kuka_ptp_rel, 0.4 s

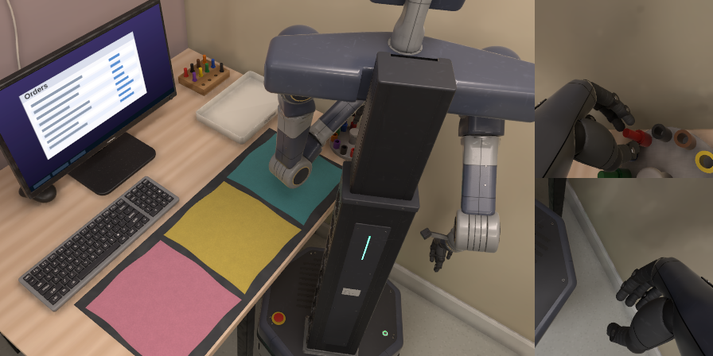R joints -5 -49 19 81 52 -21 -53, 62 -290 503, -30 1 -96, 96 0 -30, 30, tips 15 24 125, 21 69 125, 4 69 125, -12 70 122, -28 72 109. L joints -68 5 25 111 -28 -86 37, 390 15 789, 2 2 -100, -100 -1 -2, 20, tips 15 -29 125, 24 -64 126, 6 -64 125, -10 -41 66, -21 -39 60. Torso joints 529. Base. Camera -862 182 1843, 66 6 -74, 13 -99 4

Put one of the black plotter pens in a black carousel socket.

R: PTP_REL {A1 0.04, A2 -0.01, A3 -0.01, A4 0.03, A5 -0.05, A6 -0.01, A7 0.02}
R: GRIP(29.5)
L: PTP_REL {A1 3.41, A2 1.83, A3 1.71, A4 5.05, A5 1.87, A6 -3.90, A7 -7.45}
L: GRIP(19.9)
